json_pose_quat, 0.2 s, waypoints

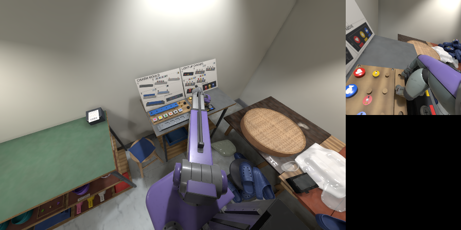R 552 -546 49, 29 -16 -94, -47 -88 0, 14, tips 15 25 122, 15 71 123, 6 37 87, -9 32 78, -18 33 70. Base. Head -31 50. Camera 21 129 814, 54 -33 -77, -52 -85 0
{"arm": {"position": [0.552, -0.546, 0.049], "rotation": [0.042, 0.956, -0.239, 0.165], "gripper": 0.014, "thumb": [0.015, 0.025, 0.122], "index": [0.015, 0.071, 0.123], "middle": [0.006, 0.037, 0.087], "ring": [-0.009, 0.032, 0.078], "little": [-0.018, 0.033, 0.070]}, "base": [0.000, 0.000, 0.000], "head": [-0.549, 0.879]}

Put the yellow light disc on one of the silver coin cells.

{"arm": {"position": [0.600, -0.568, 0.048], "rotation": [0.043, 0.956, -0.238, 0.167], "middle": [0.006, 0.036, 0.086], "ring": [-0.009, 0.031, 0.077], "little": [-0.018, 0.032, 0.070]}, "head": [-0.549, 0.878]}
